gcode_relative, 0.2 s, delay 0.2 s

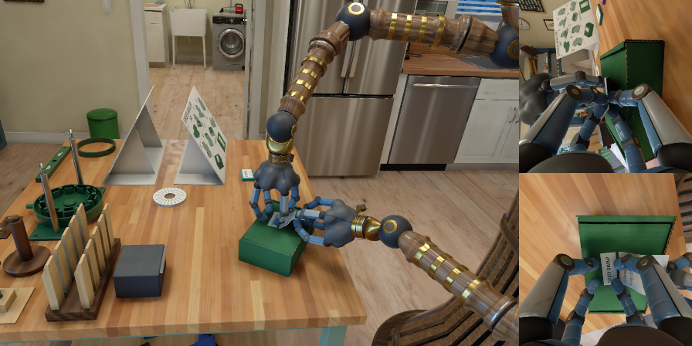R 705 3 93, 1 0 -100, -48 88 -1, 41, tips 0 -30 179, 32 2 180, -1 31 180, -30 0 179. L 625 26 106, 82 -49 -31, -55 -49 -68, 3, tips 0 17 174, 11 3 169, 0 -6 170, -14 -3 176. Base. Camera 655 959 748, 9 -87 -48, -99 -13 5

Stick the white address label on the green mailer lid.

T1 G91 G1 X0.0 Y0.0 Z0.0 A0.0 B0.0 C0.0 S45.8
T1 M100 (index) -1.0 -0.5 0.1
T2 G91 G1 X-5.7 Y1.3 Z-0.1 A0.0 B0.0 C0.0 S0.0
T2 M100 (thumb) 0.0 3.3 2.3
T2 M100 (index) 4.1 -0.9 3.5
T2 M100 (middle) -0.9 -3.0 2.4
T2 M100 (ring) -3.8 -0.4 4.3
